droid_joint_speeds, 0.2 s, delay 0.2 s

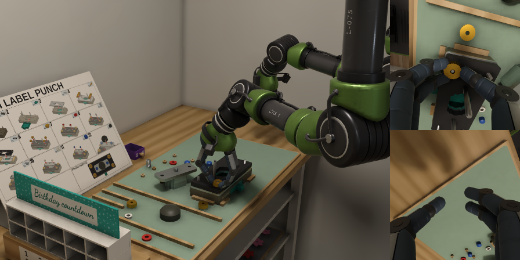R joints 14 -11 108 -12 -58 -161, 443 -332 111, 0 0 -100, -86 50 0, 27, tips 0 -23 145, 12 22 146, -12 22 146. L joints -34 -14 103 -29 -60 -131, 391 66 68, 0 0 -100, 99 13 0, 12, tips 0 14 144, 12 -17 145, -12 -14 146. Torso joints 786. Base. Camera -111 1019 630, 48 -80 -37, -85 -52 2

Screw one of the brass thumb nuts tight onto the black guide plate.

[0.00, 0.00, 0.00, 0.00, 0.00, 0.00, 0.78, 0.000, 0.000, 0.000, 0.000, 0.000, 0.000, 0.000, 0.000, 0.000, -0.03, 0.01, -0.01, -0.01, -0.02, 0.02, 1.00, 0.000, 0.139, 0.085, 0.000, -0.107, 0.049, 0.000, -0.123, 0.063, 0.000, 0.000, 0.000, 0.00]
